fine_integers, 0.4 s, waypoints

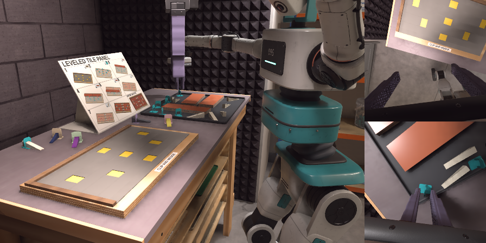R 409 -708 955, 0 0 -100, 89 45 0, 24. L 458 267 1192, 0 0 -100, 0 -100 0, 128. Base. Camera 482 929 1277, -5 -95 -31, -100 5 -1
40864,-70771,95459,16392,26772,-34,2424,45775,26749,119227,31412,24,19,12800,0,0,0

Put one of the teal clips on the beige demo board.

40932,-70788,93754,16392,26754,-15,2424,45800,26769,119208,31412,27,15,12800,-5,4,1
